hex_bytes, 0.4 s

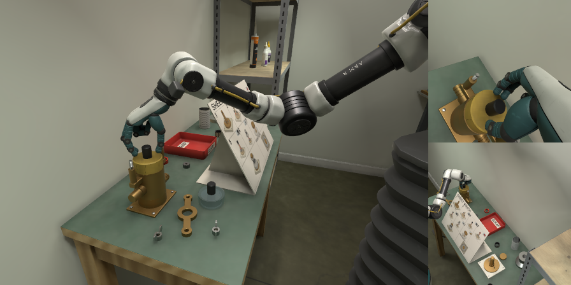R -173 268 547, 0 100 0, -99 0 -15, 43, tips 15 18 124, 24 75 126, 7 76 125, -10 40 66, -21 39 59. Base. Camera 434, 0 41 91, 100 -1 0

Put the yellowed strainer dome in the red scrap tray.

8008008008008008009D17FF84980B7F37B48007FF7BD7FF800800800800800800800800800
